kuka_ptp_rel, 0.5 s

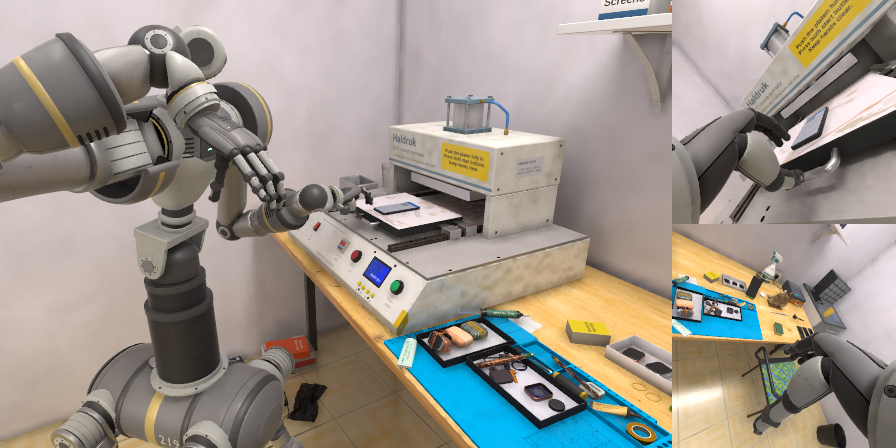R joints 119 86 -73 137 -94 88 -129, 444 -290 1171, 0 0 -100, 100 0 0, 81, tips 13 -10 103, 18 89 104, 3 90 105, -11 90 102, -24 88 86. L joints -10 13 4 142 -56 -85 62, 385 404 937, 26 58 -77, -27 -73 -64, 41, tips 13 -13 104, 20 -66 105, 5 -66 105, -8 -34 55, -18 -33 50. Torso joints 228. Camera 757 -771 1333, -34 88 -34, 93 36 -2

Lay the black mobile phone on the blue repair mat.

R: PTP_REL {A1 0.01, A2 0.05, A3 0.00, A4 -0.06, A5 0.02, A6 -0.03, A7 -0.10}
L: PTP_REL {A1 18.50, A2 -6.54, A3 6.64, A4 -6.22, A5 -0.01, A6 -13.22, A7 -6.73}
L: GRIP(77.0)
L: SET_thumb({thumb_x -0.1, thumb_y 14.0, thumb_z 0.1})
L: SET_index({index_x 0.1, index_y -13.2, index_z 0.2})
L: SET_middle({middle_x 0.1, middle_y -14.0, middle_z 0.2})
L: SET_little({little_x 0.5, little_y 0.6, little_z 1.3})
